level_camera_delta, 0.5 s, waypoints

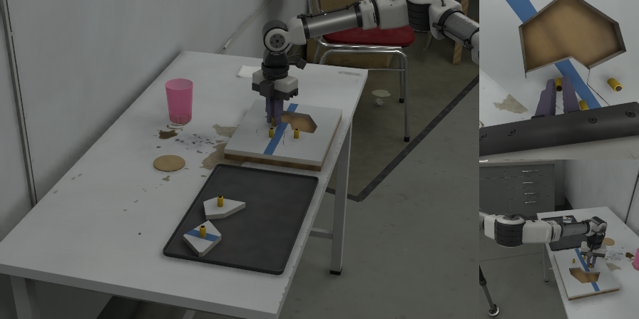R 86 901 1844, 0 100 0, 79 0 -62, 12. Base. Camera 1701, 0 48 87, 100 0 0

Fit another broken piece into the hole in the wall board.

R500501500501499500517 B500500500
